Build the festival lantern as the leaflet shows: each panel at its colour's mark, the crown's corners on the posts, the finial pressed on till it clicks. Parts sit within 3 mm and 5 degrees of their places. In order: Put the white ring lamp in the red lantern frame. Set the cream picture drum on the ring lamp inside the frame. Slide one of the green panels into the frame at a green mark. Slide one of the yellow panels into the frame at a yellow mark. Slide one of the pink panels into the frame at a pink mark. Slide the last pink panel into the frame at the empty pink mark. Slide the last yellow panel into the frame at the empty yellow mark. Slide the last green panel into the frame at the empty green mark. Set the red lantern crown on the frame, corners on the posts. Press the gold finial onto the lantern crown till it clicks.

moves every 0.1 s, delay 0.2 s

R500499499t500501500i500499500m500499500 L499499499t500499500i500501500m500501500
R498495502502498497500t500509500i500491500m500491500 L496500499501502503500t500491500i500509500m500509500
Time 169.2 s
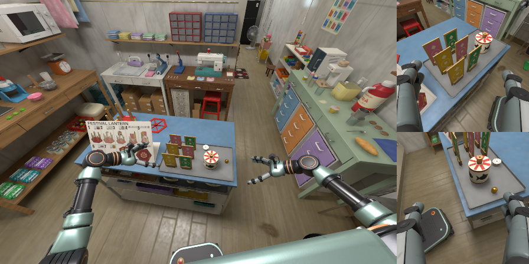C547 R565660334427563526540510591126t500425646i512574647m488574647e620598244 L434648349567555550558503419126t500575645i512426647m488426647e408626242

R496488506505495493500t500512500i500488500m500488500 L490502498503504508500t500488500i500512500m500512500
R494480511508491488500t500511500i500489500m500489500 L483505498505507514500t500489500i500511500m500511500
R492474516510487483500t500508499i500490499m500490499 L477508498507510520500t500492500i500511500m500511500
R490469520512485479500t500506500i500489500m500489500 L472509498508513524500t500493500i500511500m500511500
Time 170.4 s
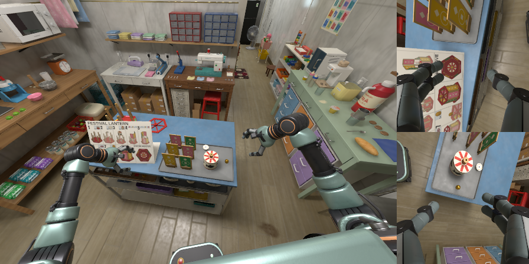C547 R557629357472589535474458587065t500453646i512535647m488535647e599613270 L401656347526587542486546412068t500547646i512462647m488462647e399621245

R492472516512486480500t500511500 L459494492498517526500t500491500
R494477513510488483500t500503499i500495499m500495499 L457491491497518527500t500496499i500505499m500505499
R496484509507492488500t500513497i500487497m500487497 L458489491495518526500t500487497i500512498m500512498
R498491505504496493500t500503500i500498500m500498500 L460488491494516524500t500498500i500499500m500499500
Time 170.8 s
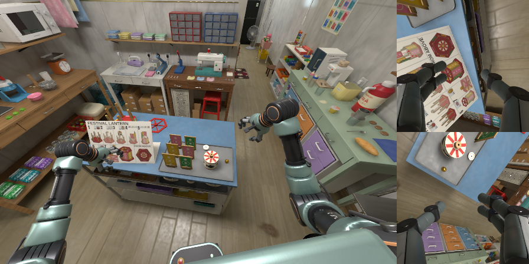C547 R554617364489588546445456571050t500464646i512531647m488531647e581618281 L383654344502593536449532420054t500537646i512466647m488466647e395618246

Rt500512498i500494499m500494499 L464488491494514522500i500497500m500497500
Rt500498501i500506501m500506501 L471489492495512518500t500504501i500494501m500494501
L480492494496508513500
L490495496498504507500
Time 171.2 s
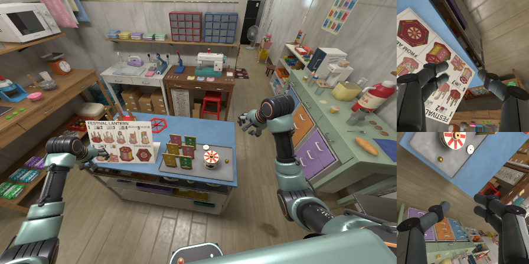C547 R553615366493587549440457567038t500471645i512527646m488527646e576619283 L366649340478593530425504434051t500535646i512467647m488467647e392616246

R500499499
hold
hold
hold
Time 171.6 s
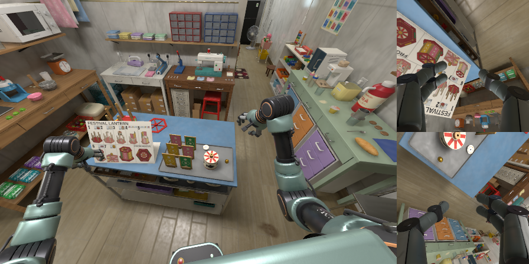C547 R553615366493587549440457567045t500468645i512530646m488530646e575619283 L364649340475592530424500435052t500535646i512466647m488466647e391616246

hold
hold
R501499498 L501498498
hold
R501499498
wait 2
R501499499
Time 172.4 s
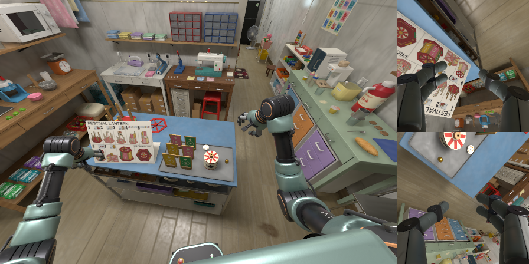C547 R553615366493587549440457567045t500468645i512530646m488530646e576619282 L364648339475592530424500435052t500535646i512466647m488466647e391616246

B500502495
B500504487
B499507478
B499510470
R500499498501499500500 B499513461
B500516453
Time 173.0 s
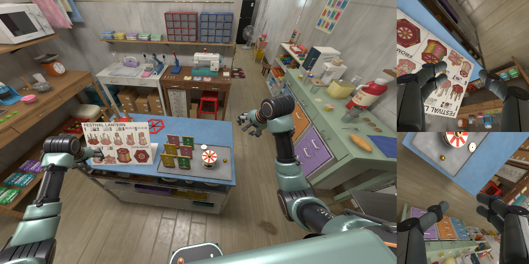C547 R553615366493587549440457568045t500468645i512530646m488530646e576619282 L364648339475592530424500435052t500535646i512466647m488466647e391616246

R500499499500500500500 B499518446
B499520440
B499522434
B500524428
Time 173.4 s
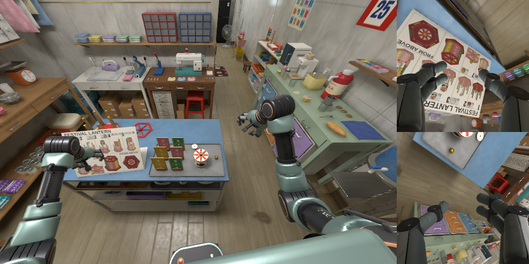C547 R553615366493587549440457567045t500468645i512530646m488530646e577619280 L364648339475592530424500435052t500535646i512466647m488466647e391616248

B500525424
B500526421
B499527419
B499527418
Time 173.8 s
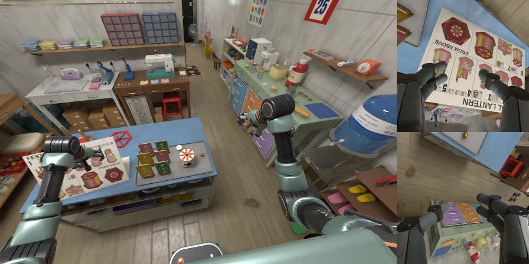C547 R553615366493587549440457567045t500468645i512530646m488530646e577619280 L364648339475592530424500435052t500535646i512466647m488466647e391616249

B500527416
B500527417
B499527417
B499526421
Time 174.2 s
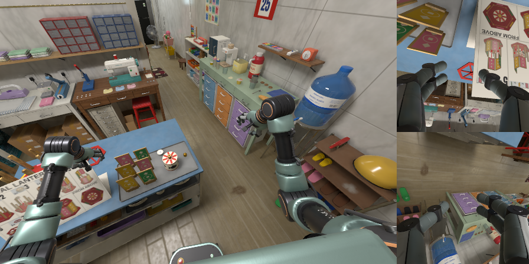C547 R553615366493587549440457567045t500468645i512530646m488530646e576619283 L364648340475592530424500435052t500535646i512466647m488466647e391616247

B500526422
B500525427
B499522433
B499520438
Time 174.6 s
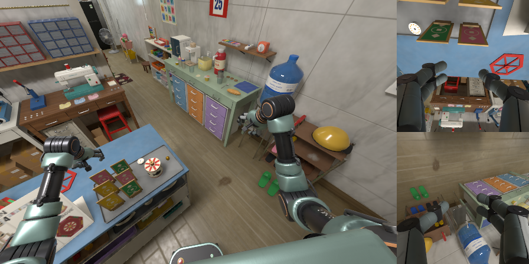C547 R553615366493587549440457567045t500468645i512530646m488530646e577619280 L364648340475592530424500435052t500535646i512466647m488466647e391616249

B499518444
B499516452
B499513459
B500511467
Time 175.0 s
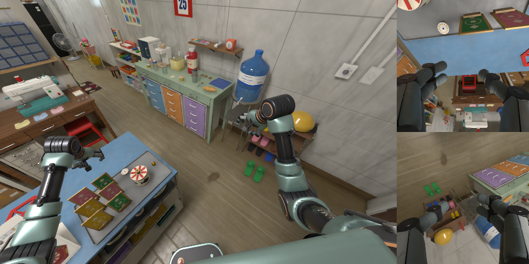C547 R553615366493587549440457567045t500468645i512530646m488530646e577619281 L364648339475592530424500435052t500535646i512466647m488466647e391616248

B500508475
B500505485
B500502493
hold
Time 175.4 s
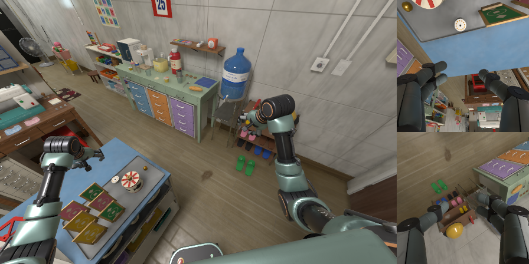C547 R553615366493587549440457567045t500468645i512530646m488530646e577619282 L364648339475592530424500435052t500535646i512466647m488466647e392616247

hold
hold
hold
hold
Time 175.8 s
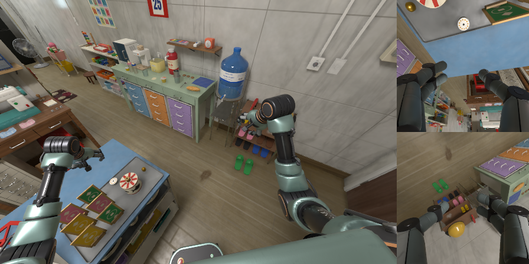C547 R553615366493587549440457567045t500468645i512530646m488530646e576619282 L364648339475592530424500435052t500535646i512466647m488466647e391616246

L500508499
L501519499
L501531498
L501538498
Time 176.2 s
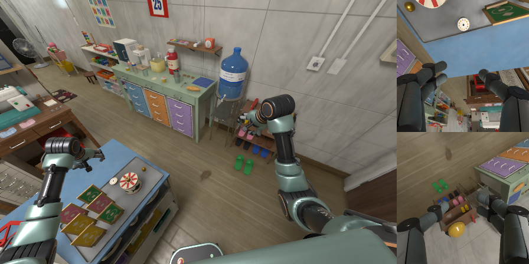C547 R553615366493587549440457567045t500468645i512530646m488530646e576619282 L364652339475592530424500435052t500535646i512466647m488466647e393617246

L500544498
L501545499500499500500
L501542498
L501536499
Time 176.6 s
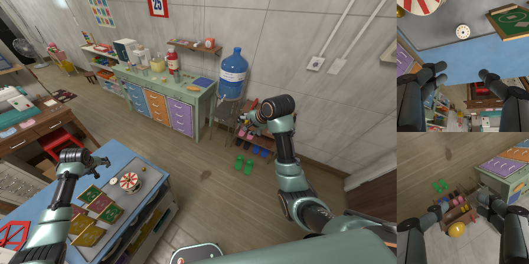C547 R553615366493587549440457567045t500468645i512530646m488530646e576619282 L364670339475592529424500435052t500535646i512466647m488466647e398621245

L501527498
L500516499
L500508499
L500502499
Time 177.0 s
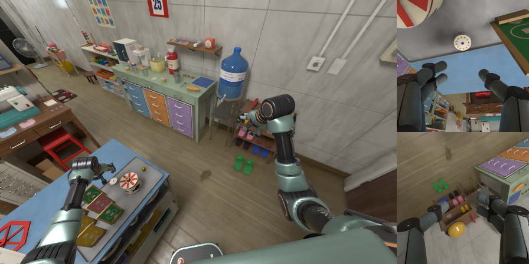C547 R553615366493587549440457567045t500468645i512530646m488530646e576619282 L364683339475592529424500435052t500535646i512466647m488466647e401622246

hold
hold
L502509499501500501500
L504520500
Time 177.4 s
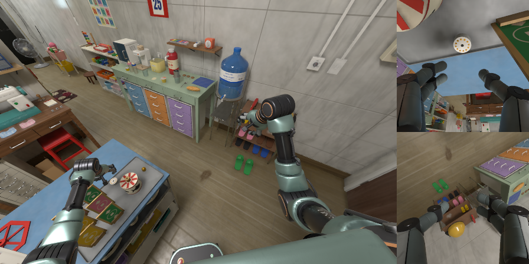C547 R553615366493587549440457567045t500468645i512530646m488530646e576619282 L364684339474592529424500435052t500535646i512466647m488466647e402622246

L503530500
L501533500
L501534499
L501530499
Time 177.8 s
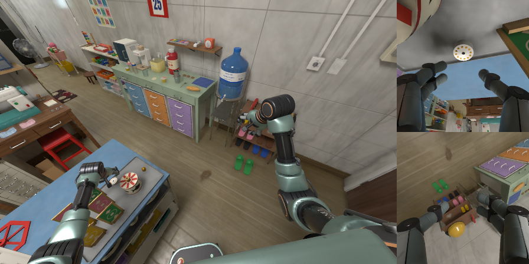C547 R553615366493587549440457567045t500468645i512530646m488530646e576619282 L365695339474592530424500435052t500535646i512466647m488466647e405623248

L500522499
L500514499
L501507499
hold
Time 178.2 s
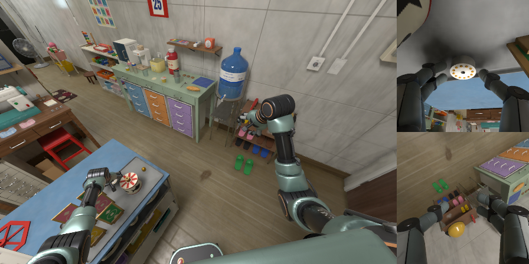C547 R553615366493587549440457567045t500468645i512530646m488530646e576619282 L365706339474592530424500435052t500535646i512466647m488466647e407622253

L500500498
Lt500496500i500504500m500504500
Lt500495500i500505500m500505500
Lt500495500m500505500
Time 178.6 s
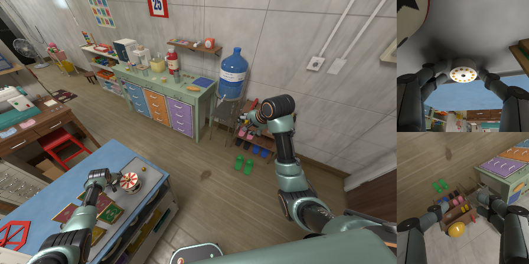C547 R553615366493587549440457567045t500468645i512530646m488530646e576619282 L365706340474592530424500435051t500535646i512467646m488467647e407622253

Lt500495500i500505500m500505500
Lt500495500i500505500m500506500
Lt500495500i500505500m500505500
Lt500499500i500501500m500501500
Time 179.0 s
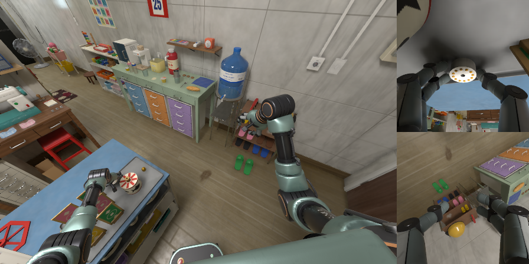C547 R553615366493587549440457567045t500468645i512530646m488530646e576619282 L365706340474592530424500435041t500529646i512468647m488472647e407622253

Lt500495498i500504499m500504498
Lt500491497i500507498m500508497
Lt500489497i500509498m500510497
L500500498500500500500i500507499
Lt500494498i500502500m500509498
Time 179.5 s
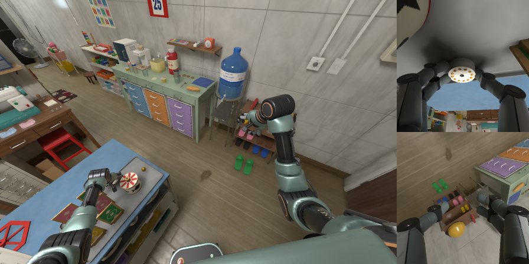C547 R553615366493587549440457567045t500468645i512530646m488530646e576619282 L365707339474592530424500435037t500526645i512472646m488473646e407622253

Lt500493498i500503500m500510498
Lt500492498m500511498
Lt500490498i500504500
L500498499
L500488499t500490497i500505499m500512497
L500475499t500492497i500504499m500511497
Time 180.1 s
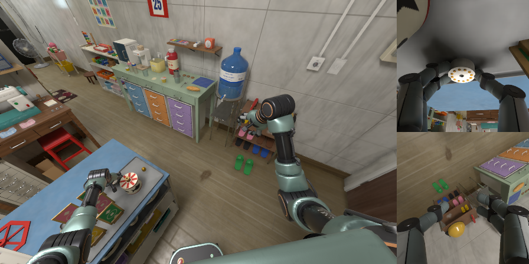C547 R553615366493587549440457567045t500468645i512530646m488530646e576619282 L365706339474592530424500435036t500526645i512473646m488473647e407622253

L500460499t500494499i500502500m500510498
L500450499t500493498
L500444499t500491498i500503500m500510498
L498443499t500490497i500504499m500511497
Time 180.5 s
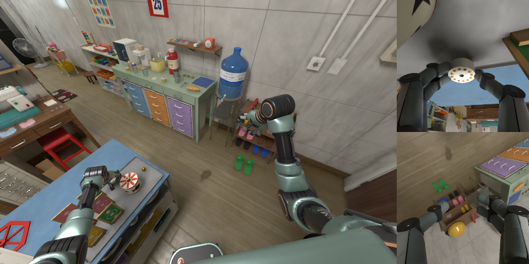C547 R553615366493587549440457567045t500468645i512530646m488530646e576619282 L365692339474592530424500435037t500526645i512473646m488473647e404623247

L492443497t500489497
L485445495500499500500m500512497
L475449492500498500500i500504499
L467458489500498499500
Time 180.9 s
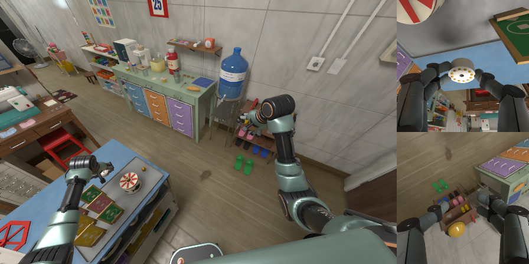C547 R553615366493587549440457567045t500468645i512530646m488530646e576619282 L362668338474592530425500434036t500526645i512473646m488473647e395620243

L460465487500498499500t500491497i500503499m500510497
L462476487500498500500t500493498i500501500m500509498
L469484489500498500500
L479491492
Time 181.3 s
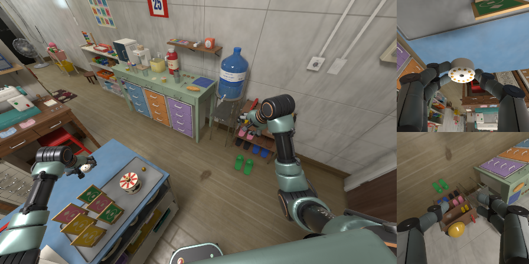C547 R553615366493587549440457567045t500468645i512530646m488530646e576619282 L349655334474592529426501432036t500526645i512473646m488473647e382610240

L490496495500499500500i500502499
L497498498
hold
L501498499
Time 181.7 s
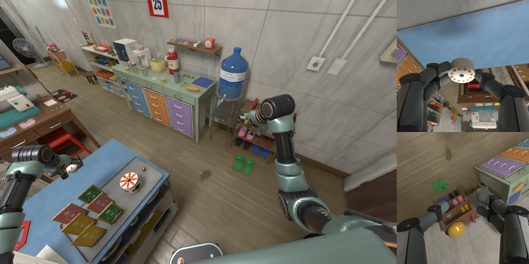C547 R553615366493587549440457567045t500468645i512530646m488530646e576619282 L341652332473592529428501431037t500526645i512473646m488473647e379607238

hold
B498505502
B494512507
B490522512
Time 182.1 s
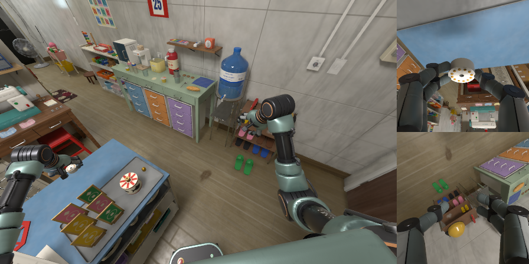C547 R553615366493587549440457567045t500468645i512530646m488530646e576619282 L341652332473592529428501431037t500526645i512473646m488473647e378607238

B486530517
B482539521
B479545525
B476552529
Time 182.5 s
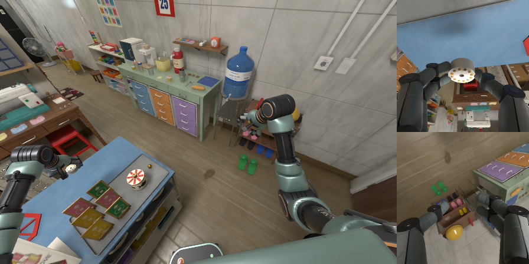C547 R553615365493587549440457567045t500468645i512530646m488530646e575619282 L340651331473592529428500431037t500526645i512473646m488473647e377606237

B473556532
B470560534
B470561535
B470562536
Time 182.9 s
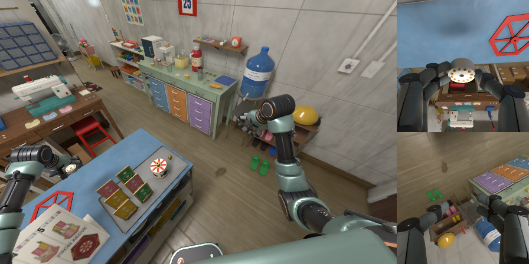C547 R553615365493587549440457567045t500468645i512530646m488530646e572619280 L341652331473592529428500431037t500526645i512473646m488473647e375606234

B470562535
B471560534
B471559534
B474553530
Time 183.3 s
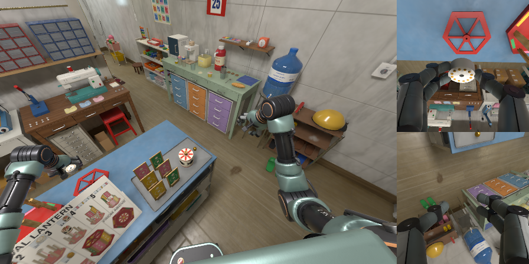C547 R553615366493587549440457567045t500468645i512530646m488530646e576619282 L341652332473592529428501431037t500526645i512473646m488473647e379607238

B476549528
B480543524
B483536521
B487527515
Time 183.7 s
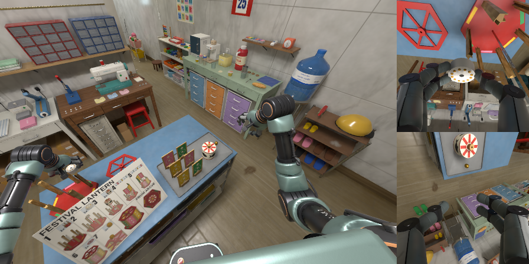C547 R554615366493587549440457567045t500468645i512530646m488530646e575619282 L341652332473592529428501431037t500526645i512473646m488473647e377607237

B491519511
B496509505
hold
hold
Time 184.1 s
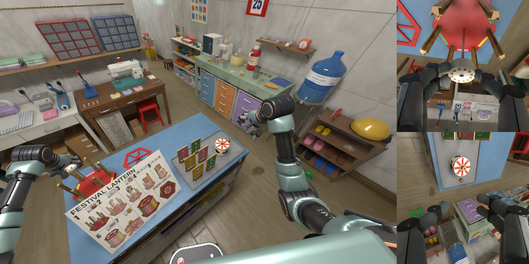C547 R554615366493587549440457567045t500468645i512530646m488530646e578619283 L342652332473592529428501431037t500526645i512473646m488473647e380607239

hold
hold
hold
hold
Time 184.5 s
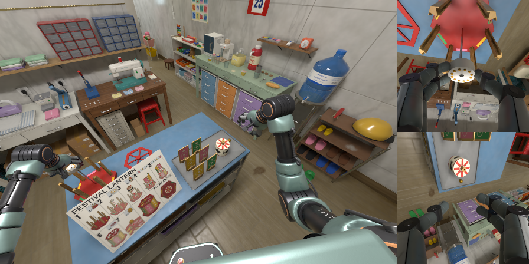C547 R553615366493587549440457567045t500468645i512530646m488530646e575619282 L340651332473592529428500431037t500526645i512473646m488473647e378607238

hold
hold
hold
hold
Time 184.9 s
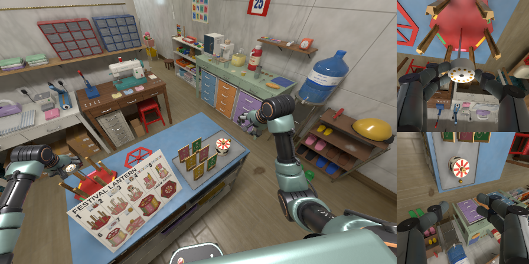C547 R553615366493587549440457567045t500468645i512530646m488530646e576619283 L341652332473592529428501431037t500526645i512473646m488473647e379607239

L500500503
L500502506500501500500
L500504506
L501503505500501500500
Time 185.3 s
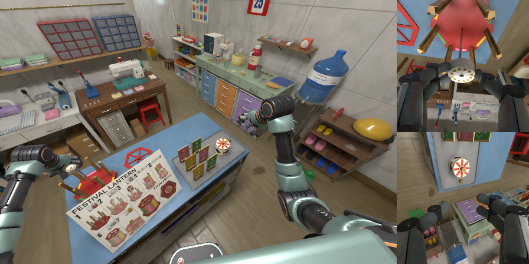C547 R553615366493587549440457567045t500468645i512530646m488530646e576619283 L341652333473592529427501431037t500526645i512473646m488473647e380607241

L501501502
hold
hold
L501500498
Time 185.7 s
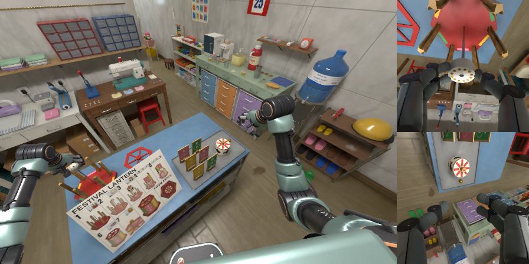C547 R553615366493587549440457567045t500468645i512530646m488530646e576619282 L341654335474592529427500432037t500526645i512473646m488473647e381608242

L500502497
L500503498
L500503499
L501503499
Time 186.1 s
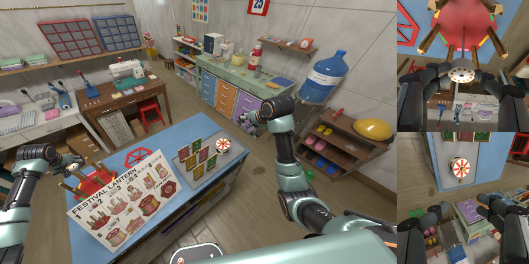C547 R553615366493587549440457567045t500468645i512530646m488530646e576619282 L340654334474592529427500432037t500526645i512473646m488473647e381608242

L501503499
L501503498
L501503498
L501502499
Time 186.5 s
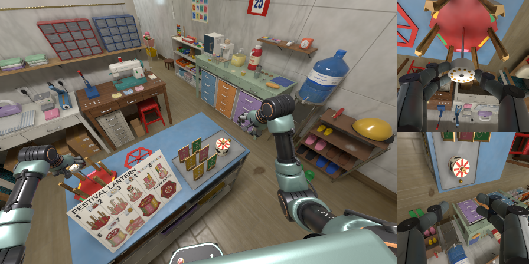C547 R553615366493587549440457567045t500468645i512530646m488530646e576619282 L340656334474592529427501432037t500526645i512473646m488473647e381609242

L501500499
hold
hold
L500507499
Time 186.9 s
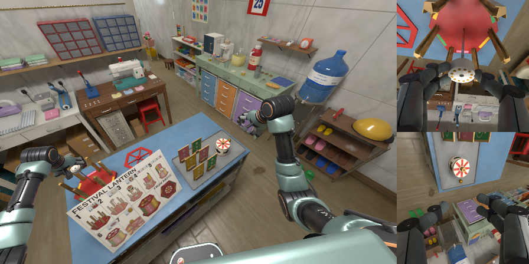C547 R553615366493587549440457567045t500468645i512530646m488530646e576619282 L340658334474592529427501432037t500526645i512473646m488473647e382609242

L500516499
L501525499
L501530499501500501500
L501533499502500502500
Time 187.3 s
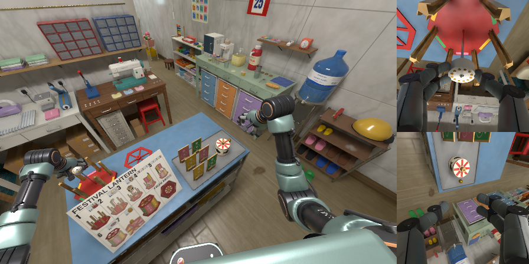C547 R553615366493587549440457567045t500468645i512530646m488530646e576619282 L340666334474592529427501432037t500526645i512473646m488473647e384611243

L502534498i500502500m500511497
L502532498501500502500t500491498
L501532499502500502500i500503500m500512497
L501531499t500490497i500504499m500513496
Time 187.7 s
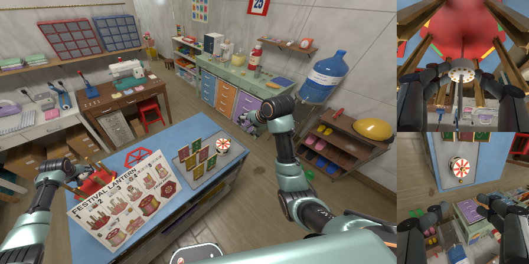C547 R553615366493587549440457567045t500468645i512530646m488530646e576619282 L340679334472591530427500432036t500526645i512473646m488473647e389615244

L501528499
L500527499
L500526499t500491498i500502500m500511497
L501521499t500490497m500512497
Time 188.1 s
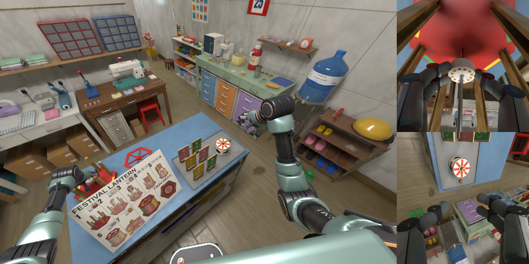C547 R553615366493587549440457567045t500468645i512530646m488530646e576619282 L340692334471590532427500432036t500526645i512473646m488473646e393616248

L501516499t500493498i500501500m500510497
L501512499
L500508499t500495499i500501500m500507498
Lt500498500m500503500
